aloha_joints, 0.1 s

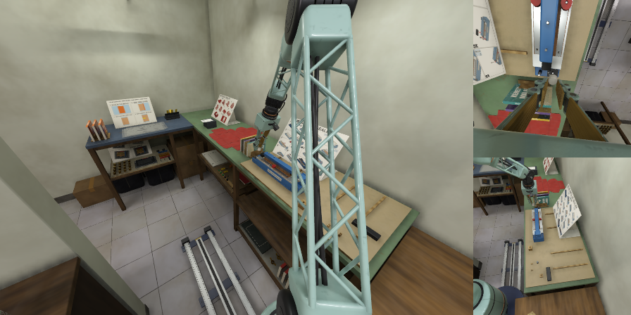R joints 36 34 95 17 37 -46, 779 -468 151, 31 -1 -95, 4 100 0, 24. Torso joints 46. Base. Camera 56 162 648, 72 -45 -53, -53 -85 0
[0.625, 0.596, 1.662, 0.293, 0.641, -0.796, 0.14, 0.046, 0.000, 0.000, 0.000]

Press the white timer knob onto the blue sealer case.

[0.625, 0.632, 1.673, 0.367, 0.580, -0.895, 0.00, 0.046, 0.000, 0.000, 0.000]
